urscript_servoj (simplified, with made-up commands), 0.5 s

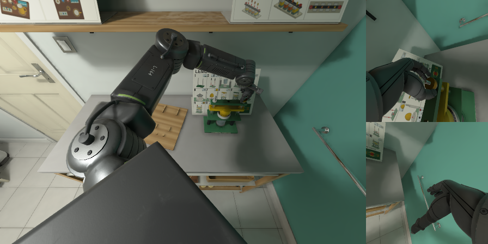R joints 133 57 -118 115 -97 67 -122, 520 -230 406, 0 0 -100, 100 0 0, 81, tips 13 -10 103, 18 89 104, 3 90 105, -11 90 102, -24 88 86. L joints 103 36 -119 80 73 -44 55, 665 202 235, 0 -1 -100, -100 3 0, 32, tips 12 -17 104, 20 -62 105, 5 -61 105, -9 -34 54, -18 -33 49. Torso joints 819. Base. Head 48 52. Camera 105 56 662, 41 46 -79, 74 -67 0
right: servoj([2.3181, 0.9972, -2.0661, 2.0004, -1.6974, 1.1749, -2.1269])
right: rq_move(0)
right: set_thumb([0.013, -0.010, 0.103])
right: set_index([0.018, 0.089, 0.104])
right: set_middle([0.003, 0.090, 0.105])
right: set_ring([-0.011, 0.090, 0.102])
right: set_little([-0.024, 0.088, 0.086])
left: servoj([1.7898, 0.6295, -2.0801, 1.3934, 1.2749, -0.7648, 0.9581])
left: rq_move(153)
left: set_thumb([0.012, -0.017, 0.104])
left: set_index([0.020, -0.062, 0.105])
left: set_middle([0.005, -0.061, 0.105])
left: set_ring([-0.009, -0.034, 0.054])
left: set_little([-0.018, -0.033, 0.049])
set_torso([0.819])
set_base([0.000, 0.000, 0.0000])
set_head([0.8381, 0.9079])

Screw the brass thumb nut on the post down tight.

right: servoj([2.3197, 0.9956, -2.0647, 1.9983, -1.6945, 1.1766, -2.1283])
left: servoj([1.7830, 0.6473, -2.0721, 1.3600, 1.4321, -0.6852, 0.6499])
left: rq_move(212)
left: set_thumb([0.012, -0.025, 0.104])
left: set_index([0.020, -0.055, 0.105])
left: set_middle([0.005, -0.055, 0.105])
left: set_ring([-0.009, -0.034, 0.055])
left: set_little([-0.018, -0.033, 0.050])
set_torso([0.817])
set_base([0.000, 0.000, -0.0005])
